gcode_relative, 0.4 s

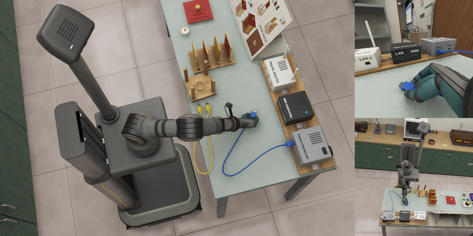R 542 18 11, 48 56 -68, 76 -65 0, 8, tips 13 25 104, 13 54 105, 5 37 61. Base. Camera 193 -569 1705, 1 37 -93, 97 -24 -8

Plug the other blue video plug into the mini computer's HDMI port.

G91 G1 X0.0 Y0.0 Z0.0 A0.0 B0.0 C0.0 S0.0
M100 (thumb) -1.0 -5.2 1.7
M100 (index) -0.8 5.0 1.6
M100 (middle) 0.2 0.2 -5.4
